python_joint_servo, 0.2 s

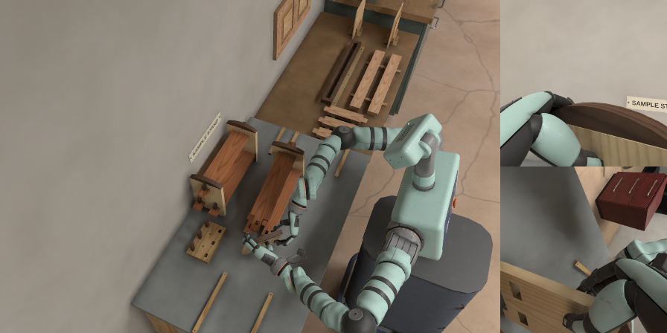R joints 108 8 -68 74 94 -54 -58, 481 288 956, 69 44 -58, -69 64 -33, 24, tips 13 21 105, 17 57 105, 3 58 105. L joints 19 106 -32 124 104 48 13, 537 335 984, 67 -67 -30, -69 -44 -57, 46, tips 20 -13 104, 19 -72 105, 4 -71 105. Torso joints 153. Base. Camera 209 999 2363, 27 -54 -80, -91 -42 -3
right.servo_j([1.879, 0.131, -1.193, 1.290, 1.644, -0.945, -1.004])
right.gripper.move(0.024)
right.move_thumb(0.013, 0.021, 0.105)
right.move_index(0.017, 0.057, 0.105)
right.move_middle(0.003, 0.058, 0.105)
left.servo_j([0.327, 1.858, -0.557, 2.158, 1.820, 0.844, 0.232])
left.gripper.move(0.046)
left.move_thumb(0.020, -0.013, 0.104)
left.move_index(0.019, -0.072, 0.105)
left.move_middle(0.004, -0.071, 0.105)
torso.move(0.153)
base.move(0.000, 0.000, 0.000)

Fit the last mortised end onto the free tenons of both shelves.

right.servo_j([1.880, 0.130, -1.192, 1.285, 1.647, -0.946, -1.009])
right.gripper.move(0.015)
right.move_thumb(0.013, 0.026, 0.105)
right.move_index(0.017, 0.053, 0.105)
right.move_middle(0.003, 0.053, 0.105)
left.servo_j([0.331, 1.846, -0.559, 2.151, 1.830, 0.829, 0.233])
left.gripper.move(0.050)
left.move_thumb(0.012, -0.006, 0.104)
left.move_index(0.018, -0.068, 0.106)
left.move_middle(0.003, -0.068, 0.106)
